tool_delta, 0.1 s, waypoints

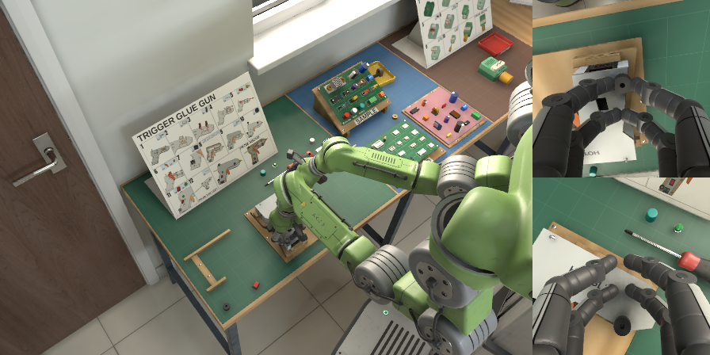R 64 1191 832, -49 85 21, 39 -1 92, 6, tips 18 -11 147, 18 10 146, -18 11 147, -18 -11 147. L 48 1198 661, -3 100 6, -89 0 -46, 14, tips 19 16 147, 18 -14 147, -18 -6 143, -18 7 144. Base. Camera 2009, 0 81 58, 100 0 0

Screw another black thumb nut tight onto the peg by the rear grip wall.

R495500504500498500499t500500500i500500500m500500500r500494502 L504489499506500586486t500492496i500514494m500504497r500495497 B500500500
